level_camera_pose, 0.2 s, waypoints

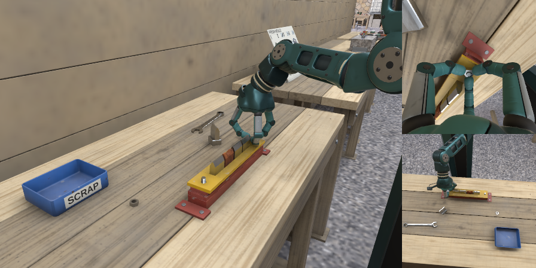R 144 343 746, 1 100 0, 87 -1 -49, 14, tips 0 -16 135, 13 8 135, -13 7 135. Base. Camera 389, 0 40 92, 100 -1 0
R536586437501600500587499451014t500500500i500500500m500500500 B500500500

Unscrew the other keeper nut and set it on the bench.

R536586437500600501583500445000t500504498i495497497m505497497
